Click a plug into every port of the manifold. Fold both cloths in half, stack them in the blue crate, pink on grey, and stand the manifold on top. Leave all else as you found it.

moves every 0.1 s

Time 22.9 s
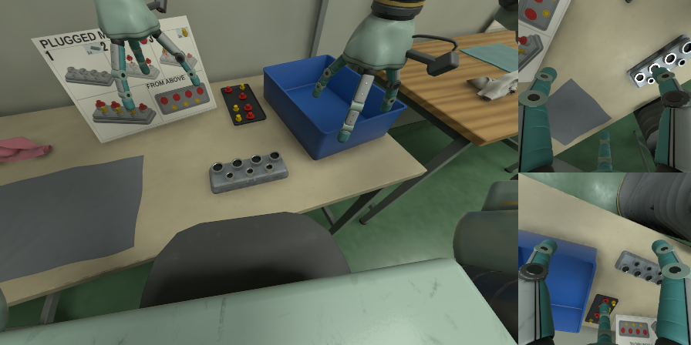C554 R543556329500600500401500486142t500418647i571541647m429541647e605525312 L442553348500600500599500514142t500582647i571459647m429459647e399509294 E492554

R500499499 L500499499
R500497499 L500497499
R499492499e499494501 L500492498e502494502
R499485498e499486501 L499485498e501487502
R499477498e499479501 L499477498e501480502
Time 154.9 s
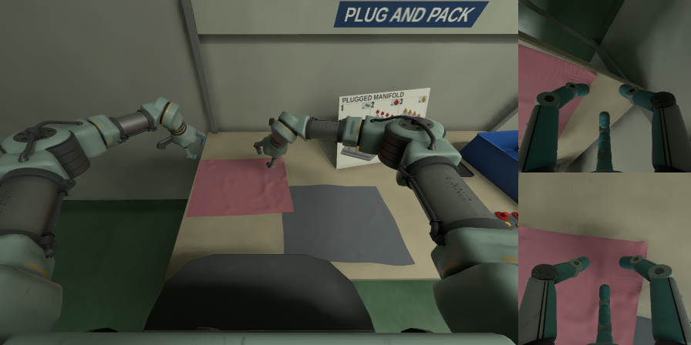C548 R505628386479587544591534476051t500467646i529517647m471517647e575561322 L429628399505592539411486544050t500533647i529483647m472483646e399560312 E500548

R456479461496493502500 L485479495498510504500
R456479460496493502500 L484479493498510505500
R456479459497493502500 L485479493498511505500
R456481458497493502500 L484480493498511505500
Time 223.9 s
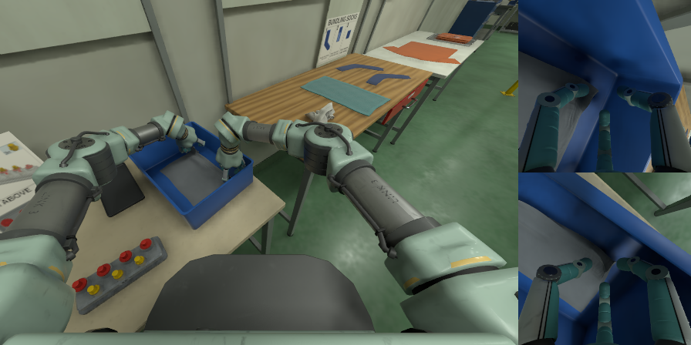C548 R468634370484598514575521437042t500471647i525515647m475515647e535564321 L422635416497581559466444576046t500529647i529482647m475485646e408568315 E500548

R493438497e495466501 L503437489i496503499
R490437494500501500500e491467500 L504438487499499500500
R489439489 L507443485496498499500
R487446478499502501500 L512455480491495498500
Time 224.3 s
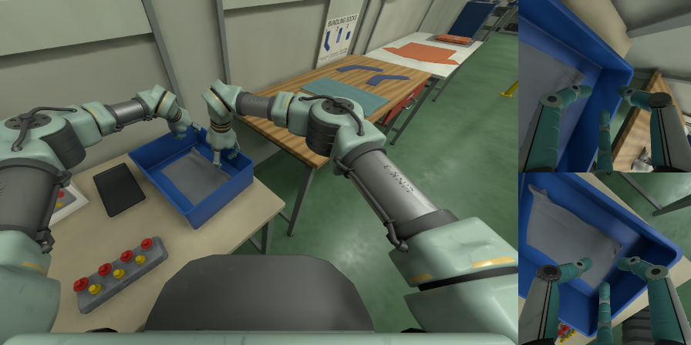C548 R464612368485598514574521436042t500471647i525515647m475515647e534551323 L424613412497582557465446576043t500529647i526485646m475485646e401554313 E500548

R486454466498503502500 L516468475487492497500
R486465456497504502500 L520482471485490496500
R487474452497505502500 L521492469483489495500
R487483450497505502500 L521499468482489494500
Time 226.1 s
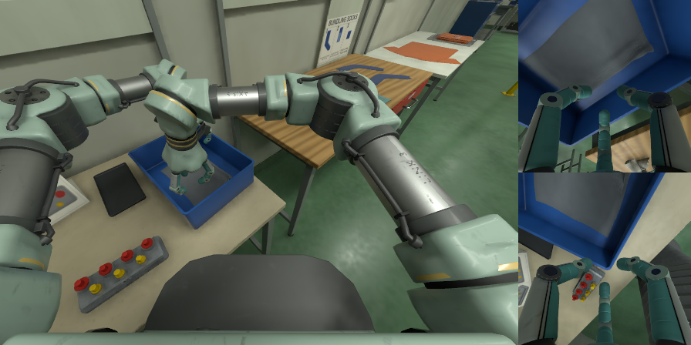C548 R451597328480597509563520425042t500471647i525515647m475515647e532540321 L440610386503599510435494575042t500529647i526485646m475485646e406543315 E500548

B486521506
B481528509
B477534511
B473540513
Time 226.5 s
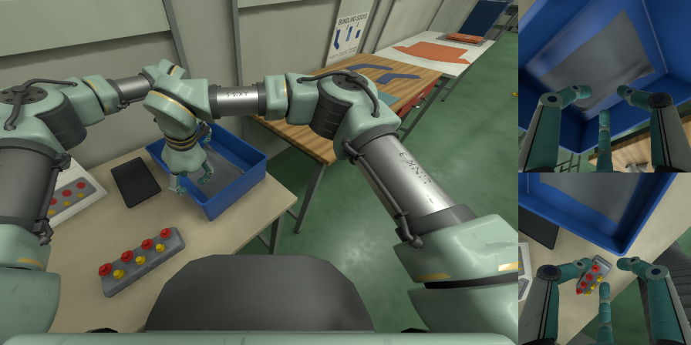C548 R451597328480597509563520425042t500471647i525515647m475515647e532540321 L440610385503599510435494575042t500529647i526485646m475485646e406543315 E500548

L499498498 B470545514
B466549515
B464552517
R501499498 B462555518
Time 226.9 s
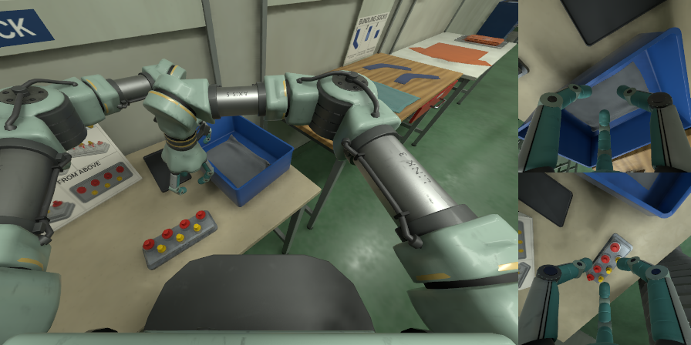C548 R451597328480598509563520425042t500471647i525515647m475515647e529540319 L440610385503599510435494575042t500529647i526485646m475485646e403543313 E500548

B460558518
B459559518
B459559519
B460559519
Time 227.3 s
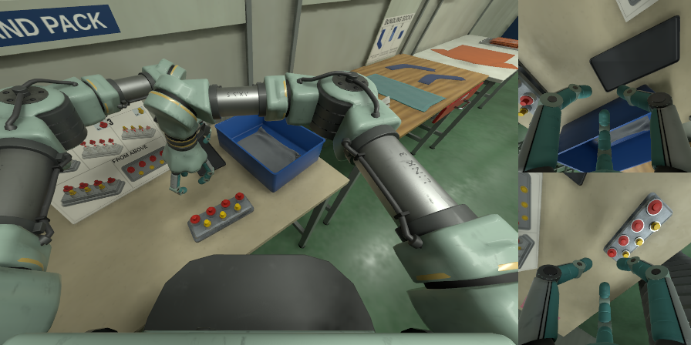C548 R451597328480598509563520425042t500471647i525515647m475515647e530540320 L440610386503599511435494575042t500529647i526485646m475485646e403543313 E500548

B461557518
B462555517
B464552517
B467548516
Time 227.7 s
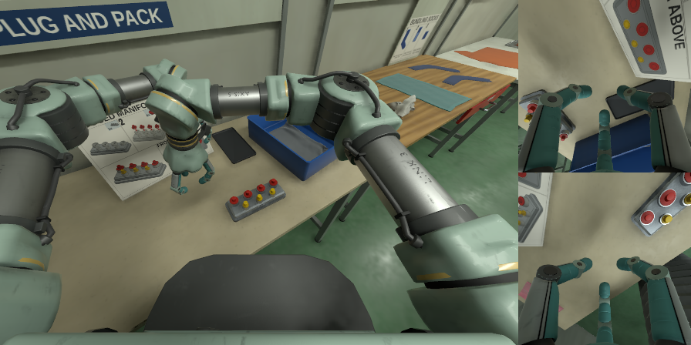C548 R452597329480598509563520425042t500471647i525515647m475515647e534540322 L441610386503599511435494575042t500529647i526485646m475485646e408543316 E500548

B470543514
B474539512
B478533510
B482527508
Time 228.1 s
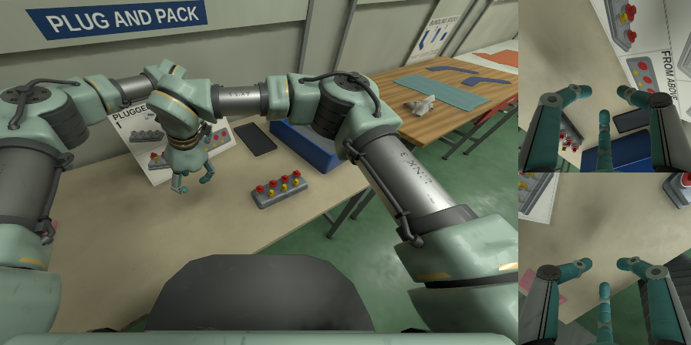C548 R452597329480598509563520425042t500471647i525515647m475515647e535540323 L441610386503599511435494575042t500529647i526485646m475485646e409543317 E500548

B487520506
B491513504
B496506502
B498504502
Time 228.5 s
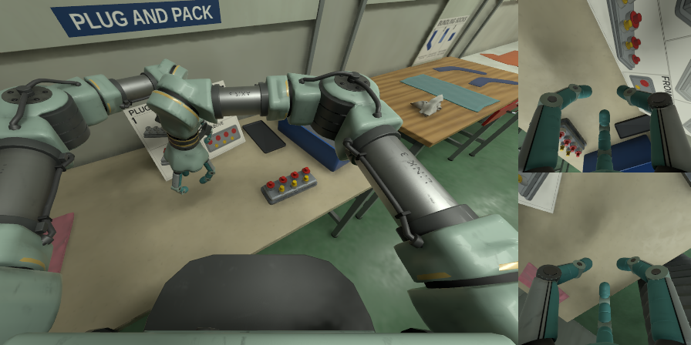C548 R452598329480598509563520425042t500471647i525515647m475515647e535540322 L441610386503599511435494575042t500529647i526485646m475485646e409543317 E500548

B497508503
B494515504
B491523506
B488530509
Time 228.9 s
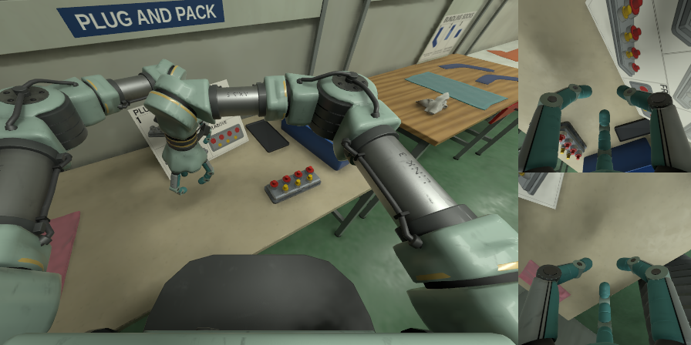C548 R451597328479597509563520425042t500471647i525515647m475515647e531540321 L439610385502599510434494575042t500529647i526485646m475485646e405543315 E500548

B485536511
B482542512
B480547513
B479551515
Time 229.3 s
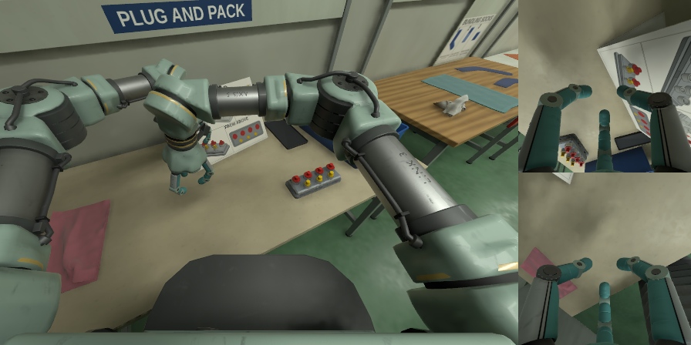C548 R451597328480597509563520425042t500471647i525515647m475515647e533540321 L440610386503599511435494575042t500529647i526485646m475485646e407543316 E500548

B477555516
B475558517
B474561518
B474562519
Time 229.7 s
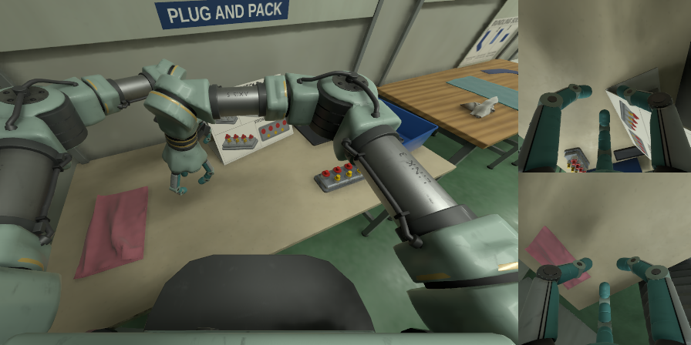C548 R451597328480598509563520425042t500471647i525515647m475515647e533540321 L440610386503599510435494575042t500529647i526485646m475485646e407543316 E500548

B474563519
B474563518
B474562518
B475560518
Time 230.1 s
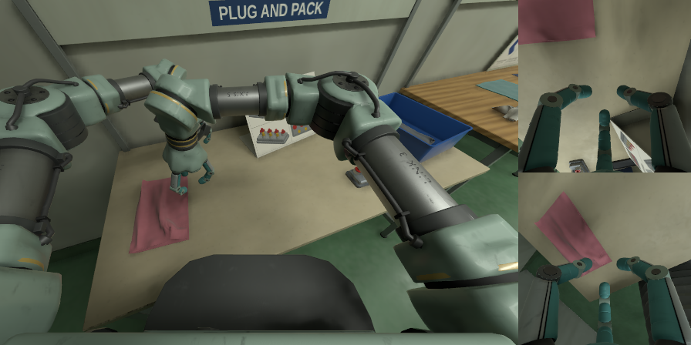C548 R452597328480598509563520425042t500471647i525515647m475515647e534540322 L440610386503599511435494575042t500529647i526485646m475485646e408543316 E500548

B476558517
B477554516
B479550515
B481545513
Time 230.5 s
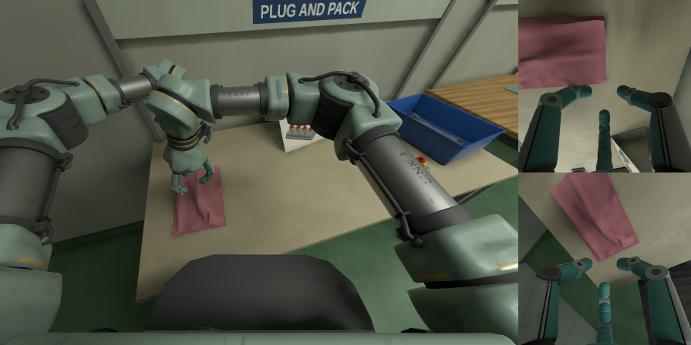C548 R452597329480598509563520425042t500471647i525515647m475515647e535540322 L441610386503599511435494575042t500529647i526485646m475485646e409543317 E500548

B484540511
B486534510
B489528508
B491521506
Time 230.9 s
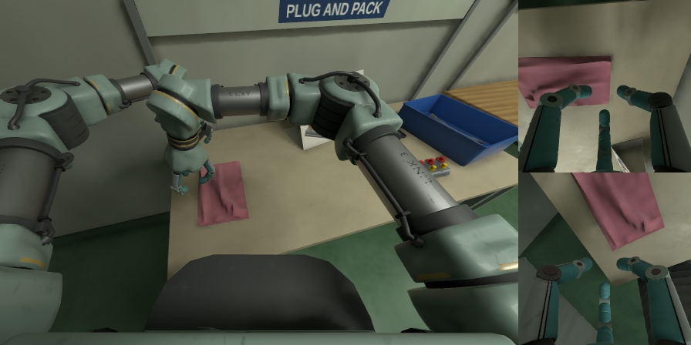C548 R452597329480598509563520425042t500471647i525515647m475515647e534540322 L441610386503599511435494575042t500529647i526485646m475485646e407543316 E500548

B494514504
B497507502
hold
hold
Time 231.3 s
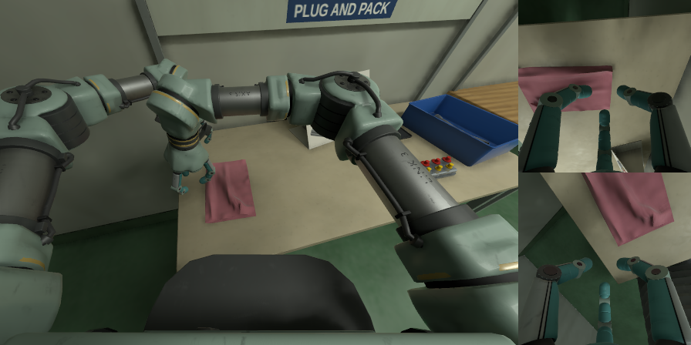C548 R452597329480598509563520425042t500471647i525515647m475515647e535540322 L441610386503599511435494575042t500529647i526485646m475485646e409543317 E500548

L501499499
hold
hold
hold
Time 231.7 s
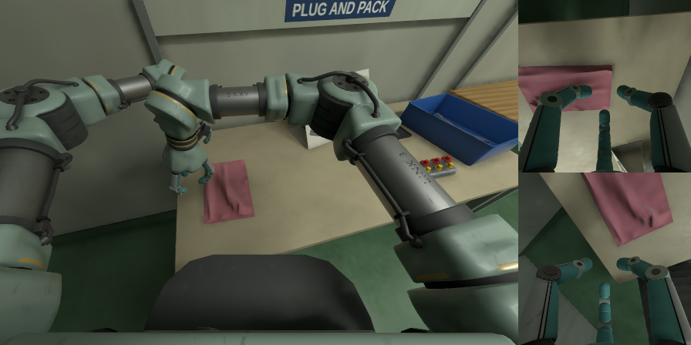C548 R451597328480598509563520425042t500471647i525515647m475515647e533540321 L440610386503599510435494575042t500529647i526485646m475485646e407543316 E500548

hold
hold
R502507500498500497500 L502499501499500501500
R500517500497500493500 L501501503498500501500
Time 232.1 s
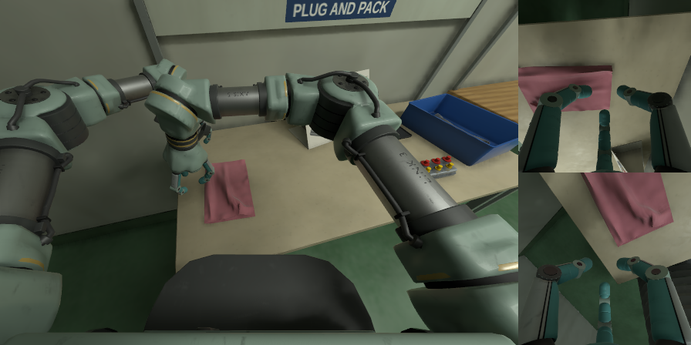C548 R451598329481598509563519425042t500471647i525515647m475515647e533540322 L440610386503599510435494575042t500529647i526485646m475485646e408543316 E500548

R499531500495500489500 L501508505497500502500
R499540501495500488500 L500517506497500502500
R500549501495501490500 L501529505498501502500
R501553501497501493500 L501537504
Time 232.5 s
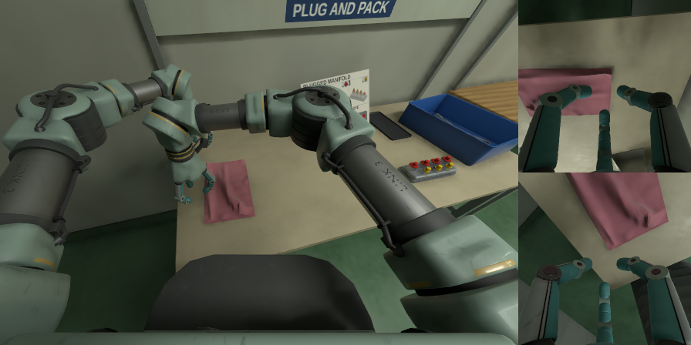C548 R451613329495600502565505424042t500471647i525515647m475515647e524546320 L440616389501600506435496576042t500529647i526485646m475485646e414547319 E500548

R501554500498500496500 L502543501499500501500
R501551499 L502544500
R501543499500500499500 L501538499
R501533499 L500529499
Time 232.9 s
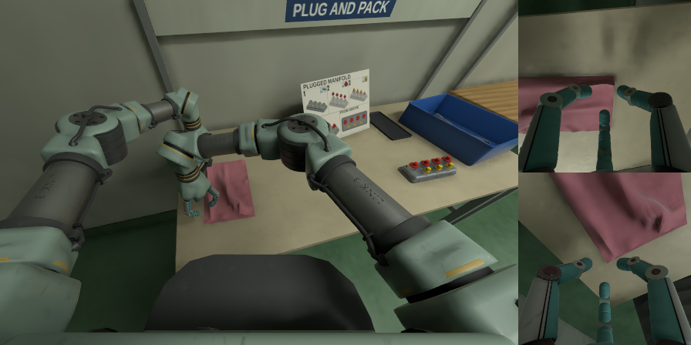C548 R451632329499600500565500424042t500471647i525515647m475515647e520559318 L440633390500600505435496576042t500529647i526485646m475485646e418558321 E500548

R501518499500500499500 L501515498
L501505498
hold
hold
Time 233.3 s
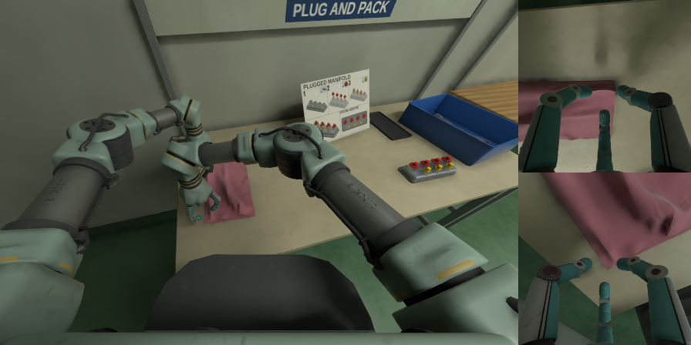C548 R451637329500600500565500424042t500471647i525515647m475515647e519562318 L440637390500600505435496576042t500529647i526485646m475485646e419561321 E500548

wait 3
R501498499
R501498500 L500497497
hold
hold
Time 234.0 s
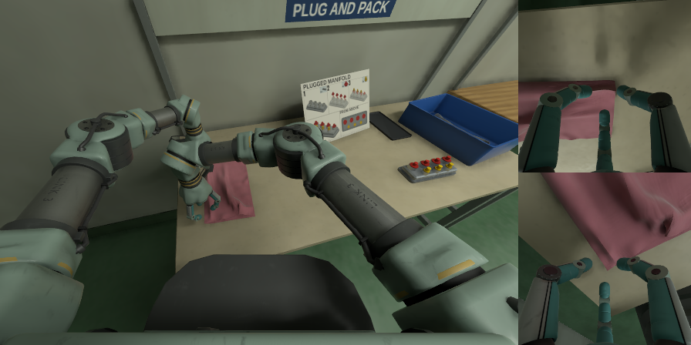C548 R451637330500600500565500424042t500471647i525515647m475515647e519562318 L440637390500600505435496576042t500529647i526485646m475485646e419561321 E500548

hold
R500508498501500500500 L501508498
R500517497 L500517498
R500522497 L501522497
R501520498 L501519497500501501500
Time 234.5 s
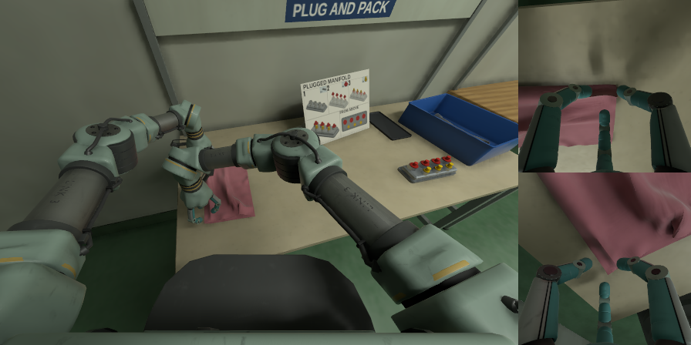C548 R451642329500600500565500424042t500471647i525515647m475515647e518565317 L440642390500600505435496576042t500529647i526485646m475485646e421564321 E500548

R501517498 L501516497
R501514498 L501514497
R501508498 L501508497
R501503499
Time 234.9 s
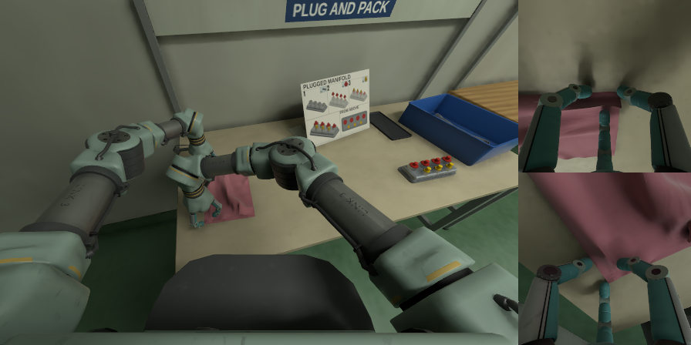C548 R451648329500600500565500424042t500471647i525515646m475515647e517569316 L440648390499600505436496576042t500529647i525485646m475486646e423568321 E500548

Li500501500
hold
hold
R502500499t500505500i497498501m505497500 L501500498t500495500i496502501m504502501
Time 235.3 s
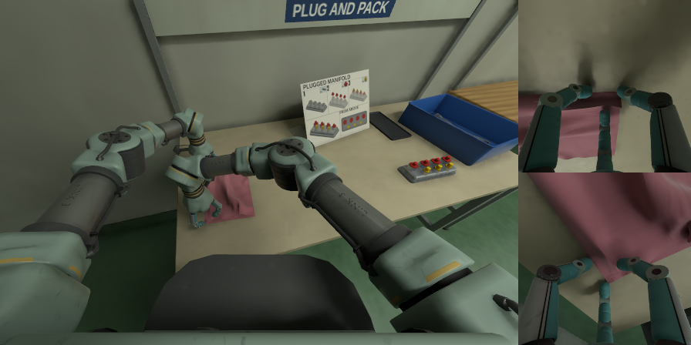C548 R451648330500600500565500424042t500471647i525515646m475515647e517569316 L440648390499600505435496576042t500529647i525485646m475486646e423568321 E500548

R503500499 L502500499
R504500500t500505500m505497499 L503500498t500495500i496502500m504502500
R504501500t500505500i496498500m506497499 L504500498t500495500i495503500m505503500
Rt500505500i496498500m505497500 L503500498t500495500i495503500m505503500
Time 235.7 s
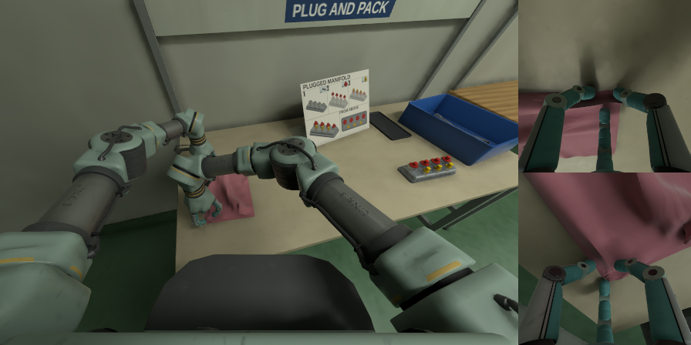C548 R452648330500600500565500424030t500478647i521512646m481511646e517569316 L441648390500600505436496576030t500522647i521488647m480489647e423568321 E500548

R503501499t500505500i497498500 L503500498t500495500
R504500499t500505500i497498501m504498500 L503500498t500495500i495503500m504502500
R504500499t500505500i497498501m505497500 L503500498t500495500i495503500m504502500
R504500499t500505500i497498501m505497500 L503500498t500495500i495503500m504502500
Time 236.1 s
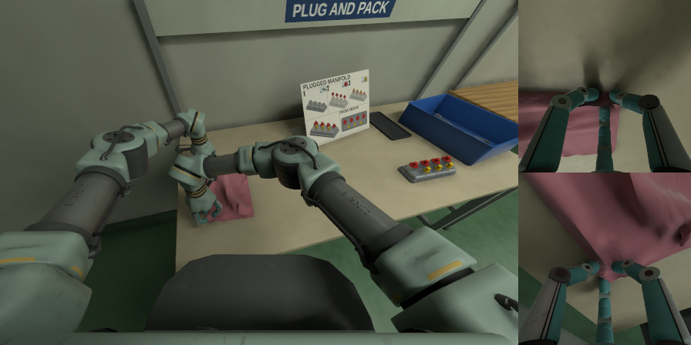C548 R452648330500600501565500424020t500483647i517510646m485508647e519569317 L442648390500600505436496576018t500516647i515491647m485491646e424568321 E500548

R504501499t500505500i497498501m505497500 L503500498t500495500i495503500m504502500
R504501500t500506499i496498500m505497499 L503500498t500495500i495503500m504502500
R504501500t500506499i496497500m506497499 Lt500495500i495503500m504502500
R504501499t500501499i496497500m506497499 L502500498t500495500i495503500m504503500
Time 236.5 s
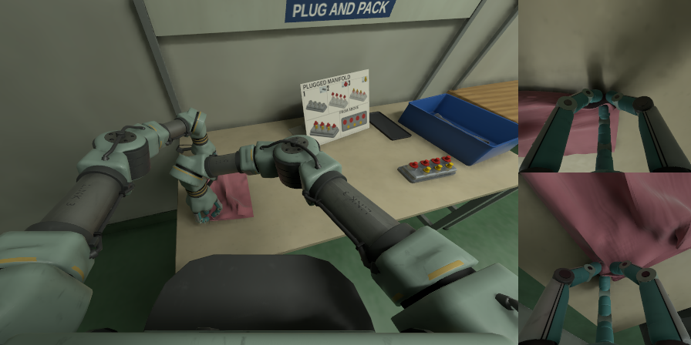C548 R453648330500600501565500424014t500485648i514509647m489507648e519569317 L442648391500600505436496576008t500511647i511494647m489493647e425568322 E500548

R505501499i500499500m506496499 L503501498t500495500i494503499m504503500
Rm507496499 L504501498t500494500i494503499m505503500
R505501500t500503499i499499500m504498499 Lt500498499m503503500
Rt500508497i493496497m509496495 L503502498t500492496i490505495m508505496
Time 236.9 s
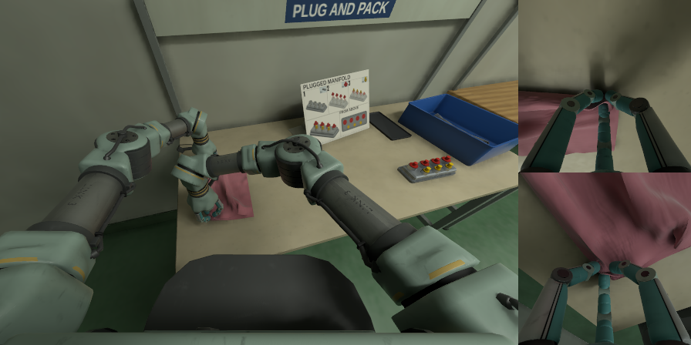C548 R454648330500600500565500424013t500483648i514508647m491505648e520569318 L443648391499600505435495576006t500510648i510495649m490493648e426568322 E500548

R504500500t500513494i486492493m514493490 L504500498t500486493i483509490m515509491
R508489501t500515492i483490490m518490487 L508490499t500482490i479512486m519512487
R513477501t500512494m516491489 L513478499
R517469502i487493492 L517470500t500484491
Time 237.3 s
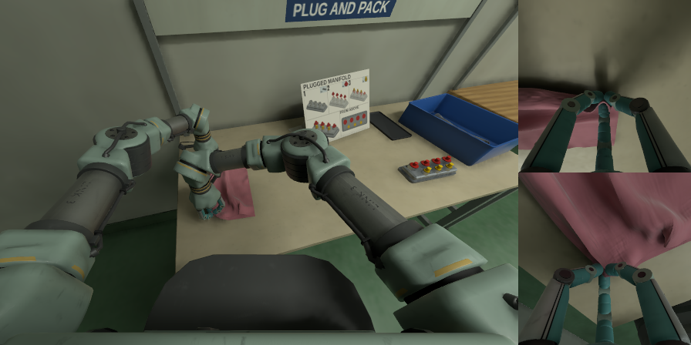C548 R457644330500600500565500424003t500489645i509504645m494503646e524566318 L446644391499600505436496576003t500508647i508494648m491494647e427566322 E500548

R516470500e519484507 L516469499
R511479499 L511479498
hold
hold
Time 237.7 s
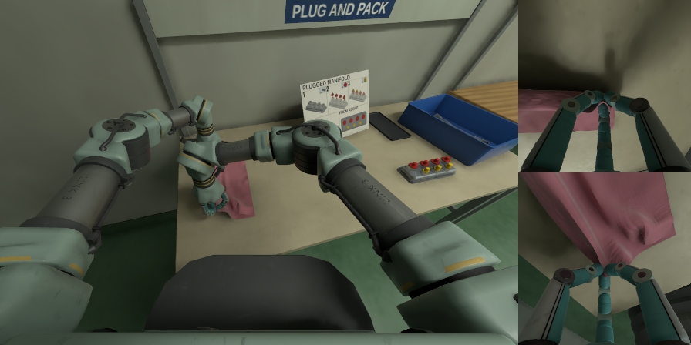C548 R460638331500600500565500424003t500489645i509504645m494503646e528562321 L449638391499600505436495576003t500508647i508494648m491494647e427562323 E500548

hold
hold
hold
R502484499 L502483497
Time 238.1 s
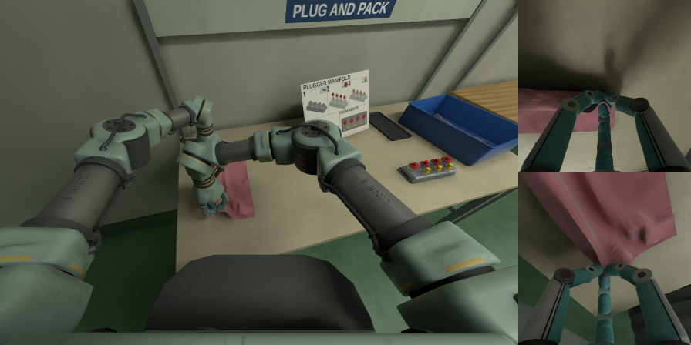C548 R460638331500600500565500424003t500489645i509504645m494503646e528562321 L449638391499600505436496576003t500508647i508494648m491494647e428562323 E500548

R502469499 L501468497
R501452499 L500451498
R501445498 L500444497
R501439499 L501438497501499499500
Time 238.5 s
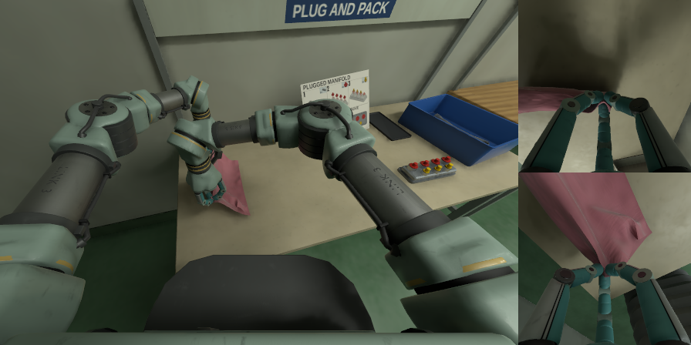C548 R460621331500600501565500424003t500489645i509504645m494503646e529552321 L449621391499600506436495576003t500508647i508494648m491494647e425552322 E500548

R503438499500499500500 L500437497501498499500
R508439502500496500500 L498438498505496497500
R512440504500493500500 L496439499508493495500
R516442506500490500500 L493442500512490493500
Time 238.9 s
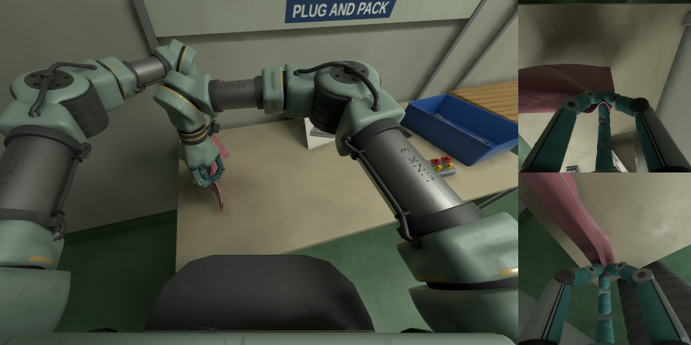C548 R463598332500600501569501428003t500489645i509504645m494503646e532536321 L448598392503599513430493571003t500508647i508494648m491494647e418539320 E500548

R517443507499488500500 L492443500513489492500
R519444509499487500500 L492444499514489491500
R519444509500487500500 L493444499515488491500
R520445510500488500500e509470489 L494446498515488491500
